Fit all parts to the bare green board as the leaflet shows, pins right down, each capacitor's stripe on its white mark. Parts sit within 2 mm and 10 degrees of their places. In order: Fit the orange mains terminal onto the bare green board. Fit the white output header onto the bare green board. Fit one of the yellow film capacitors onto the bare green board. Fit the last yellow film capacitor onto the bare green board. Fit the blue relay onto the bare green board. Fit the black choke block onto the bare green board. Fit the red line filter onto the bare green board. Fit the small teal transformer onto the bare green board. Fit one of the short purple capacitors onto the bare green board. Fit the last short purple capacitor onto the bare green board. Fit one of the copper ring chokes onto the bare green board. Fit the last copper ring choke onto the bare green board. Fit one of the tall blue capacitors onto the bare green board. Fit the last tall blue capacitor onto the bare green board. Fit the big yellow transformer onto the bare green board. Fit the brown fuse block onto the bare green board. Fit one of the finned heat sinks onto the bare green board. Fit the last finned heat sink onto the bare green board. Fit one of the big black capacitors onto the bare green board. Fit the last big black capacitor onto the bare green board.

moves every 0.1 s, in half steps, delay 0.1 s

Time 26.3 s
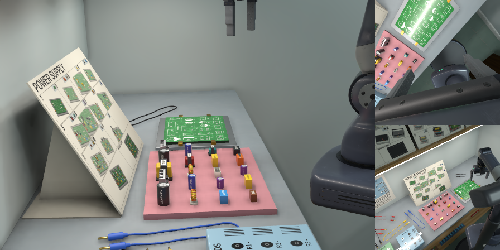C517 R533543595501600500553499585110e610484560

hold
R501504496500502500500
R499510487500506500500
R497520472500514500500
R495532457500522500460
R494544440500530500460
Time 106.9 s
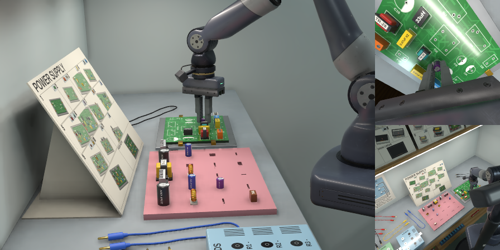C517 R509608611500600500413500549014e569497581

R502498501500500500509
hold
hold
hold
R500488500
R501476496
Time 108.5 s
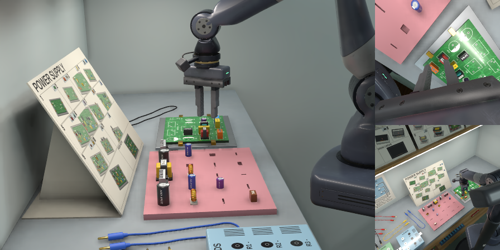C517 R510594576500600501413500549028e580489564

R505498390
R506498388
R505500390
R505500390498498499500
R505502390
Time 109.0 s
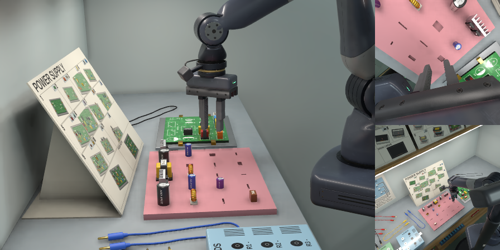C517 R511594545500600501413500548028e582489555

R505502390
R503504391
R504506393
R505512406
R502514424498498501500
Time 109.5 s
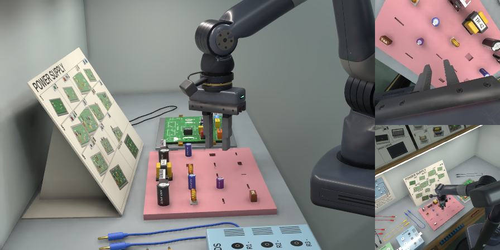C517 R512595515500600501412500548028e578492545

R501516451
R501516475
R500508492
hold
hold
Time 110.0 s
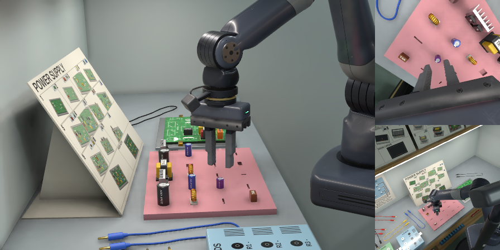C517 R512599502500600500412500547028e574494539

hold
hold
hold
R501500504
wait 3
R499510502
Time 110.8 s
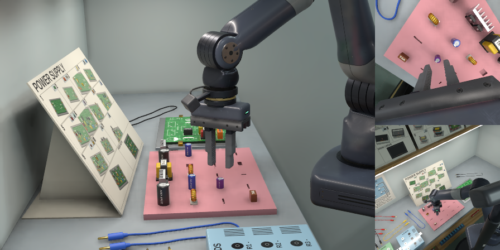C517 R512599503500600500412500547028e574494539

R499522502502498499500
R499532502
R500534500500498500500
R501530502
R501520502
